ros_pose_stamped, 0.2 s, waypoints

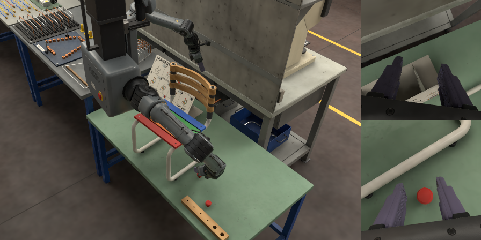R 304 -356 75, 13 71 -70, 98 -19 -2, 47. L 639 155 324, 33 -16 -93, -41 -91 1, 55. Base. Camera -540 -1407 1593, 42 63 -66, 85 -53 3
right_pose: {position: {x: 0.3037, y: -0.3556, z: 0.0751}, orientation: {x: -0.714, y: -0.582, z: -0.297, w: 0.253}}
right_gripper: {position: 0.0468}
left_pose: {position: {x: 0.6394, y: 0.1547, z: 0.3239}, orientation: {x: 0.961, y: -0.203, z: 0.183, w: 0.045}}
left_gripper: {position: 0.0547}
base: {forward: 0.0000, left: 0.0000, turn_left: 0.000}

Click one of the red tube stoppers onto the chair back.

right_pose: {position: {x: 0.3038, y: -0.3528, z: 0.0559}, orientation: {x: -0.718, y: -0.580, z: -0.296, w: 0.244}}
left_pose: {position: {x: 0.6395, y: 0.1546, z: 0.3239}, orientation: {x: 0.961, y: -0.203, z: 0.183, w: 0.046}}
base: {forward: 0.0002, left: -0.0001, turn_left: 0.000}
